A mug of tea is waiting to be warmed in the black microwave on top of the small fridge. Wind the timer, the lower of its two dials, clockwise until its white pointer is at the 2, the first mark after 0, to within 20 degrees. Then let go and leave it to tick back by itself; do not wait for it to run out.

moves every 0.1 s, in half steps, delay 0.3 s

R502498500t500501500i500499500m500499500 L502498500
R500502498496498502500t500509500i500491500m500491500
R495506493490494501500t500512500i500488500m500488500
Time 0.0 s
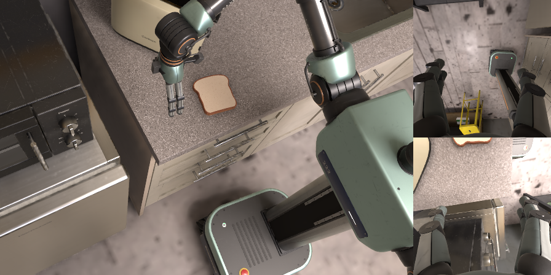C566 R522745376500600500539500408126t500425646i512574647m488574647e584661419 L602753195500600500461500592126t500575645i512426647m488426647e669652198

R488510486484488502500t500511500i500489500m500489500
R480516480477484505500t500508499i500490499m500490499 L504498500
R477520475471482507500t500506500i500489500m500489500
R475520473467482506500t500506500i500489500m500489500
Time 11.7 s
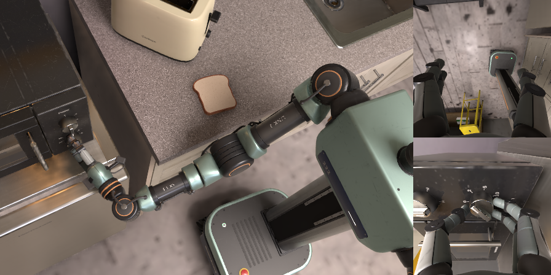C566 R464784346434501575505600503041t500469646i512529647m488525646e571761337 L602753195500600500462500592126t500575645i512426647m488426647e670652198

R550496417t500493500m500510500
R552498416
R547496423500500502500
R537496444
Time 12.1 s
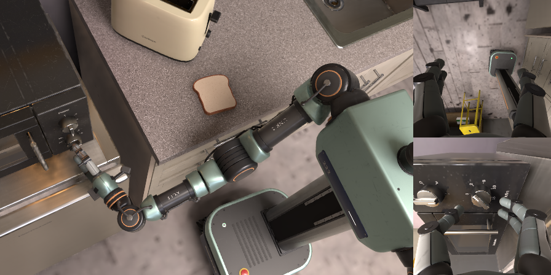C566 R472785332434502575506600503071t500455646i512543647m488542646e575760330 L602753195500600500462500592126t500575645i512426647m488426647e669652198

R524498467
R512498487
R506498499
hold
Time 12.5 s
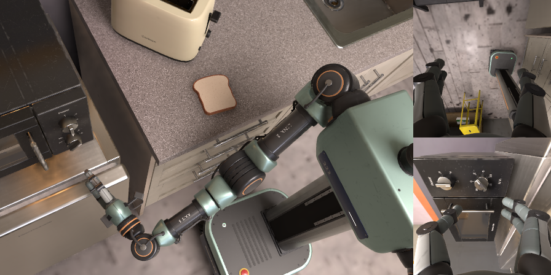C566 R479784319434501575505600503072t500455646i512544647m488544647e576755322 L602753195500600500462500592126t500575645i512426647m488426647e669652198

hold
hold
hold
hold
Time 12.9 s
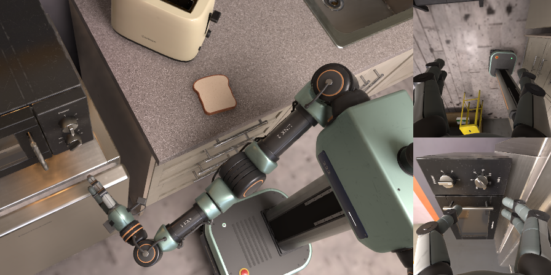C566 R480785318434501575505600503072t500455646i512544647m488544647e576755322 L602753195500600500462500592126t500575645i512426647m488426647e669652198

hold
hold
R502496504
hold
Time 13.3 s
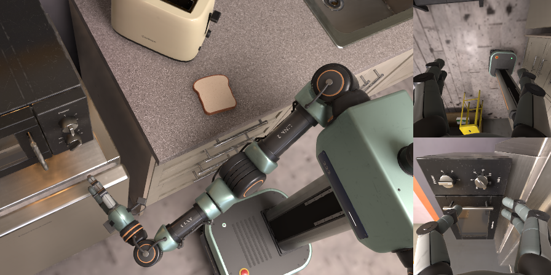C566 R480785318434501575505600503072t500455646i512544647m488544647e576755322 L602753195500600500462500592126t500575645i512426647m488426647e670652198

hold
hold
hold
hold
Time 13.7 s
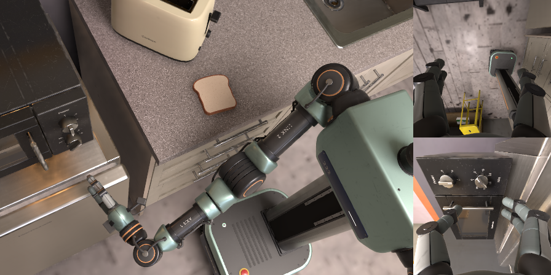C566 R480784318434501575505600503072t500455646i512544647m488544647e576754322 L602753195500600500462500592126t500575645i512426647m488426647e669652198

hold
hold
hold
hold
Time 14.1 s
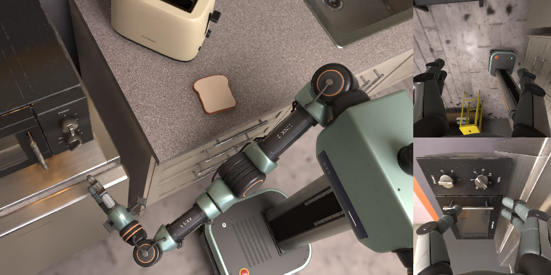C566 R480784318434501575505600503072t500455646i512544647m488544647e576754322 L602753195500600500462500592126t500575645i512426647m488426647e669652198

hold
hold
hold
hold
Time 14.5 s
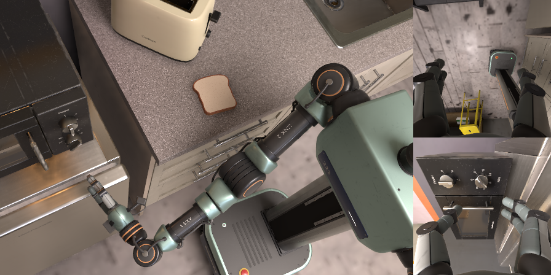C566 R480784318434501575505600503072t500455646i512544647m488544647e576754322 L602753195500600500462500592126t500575645i512426647m488426647e669652198

done
